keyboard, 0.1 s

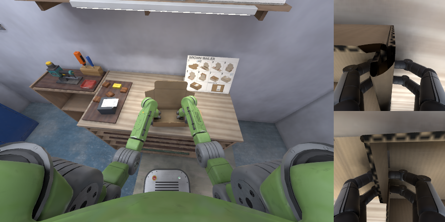R 137 774 459, 0 98 18, -100 0 -1, 0, tips 19 -10 128, 18 4 127, -18 6 131, -18 -8 131. L -99 761 454, -1 97 26, -100 -1 -1, 5, tips 19 11 124, 18 -10 126, -18 -11 127, -18 11 125. Base. Head 0 57. Camera 776, 1 83 56, 100 -1 0

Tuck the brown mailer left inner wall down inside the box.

L> r1 i3 x5 index 0 0 1
